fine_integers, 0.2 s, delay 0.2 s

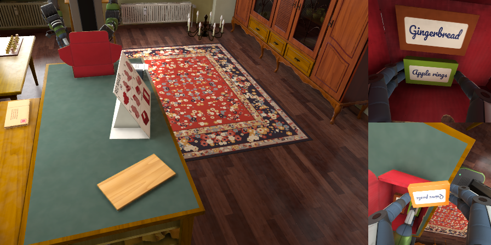R 598 -193 138, -5 12 -99, -92 -39 0, 73, tips 0 -45 145, 12 45 147, -12 45 147. L 619 -13 26, -12 0 -99, -3 -100 0, 95, tips 0 57 145, 12 -55 147, -12 -55 146. Base. Camera 2459 -90 942, -74 29 -61, 32 95 6
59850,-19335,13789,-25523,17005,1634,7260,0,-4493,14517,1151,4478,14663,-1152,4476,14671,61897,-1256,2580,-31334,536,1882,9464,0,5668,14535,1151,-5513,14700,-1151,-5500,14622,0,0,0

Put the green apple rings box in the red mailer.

59854,-19334,13788,-25523,17002,1632,5764,0,-3565,14491,1152,3636,14639,-1152,3631,14656,61897,-1258,2589,-31334,535,1884,10663,0,6366,14542,1151,-6195,14712,-1152,-6289,14634,-9,11,0
